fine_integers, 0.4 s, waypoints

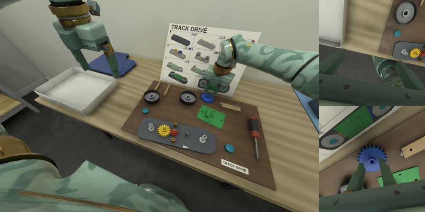R 632 -68 52, 0 0 -100, -31 -95 0, 32. L 388 310 237, 0 0 -100, 0 -100 0, 110. Base. Camera 176 28 425, 59 23 -78, 36 -93 0
63167,-6832,5167,31007,-4967,50,3169,38759,30998,23661,31415,22,-15,11000,0,0,0

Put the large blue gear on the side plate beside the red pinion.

63132,-6882,3254,31003,-4972,58,3169,38744,31014,23654,31416,23,-9,11000,-5,-10,-1
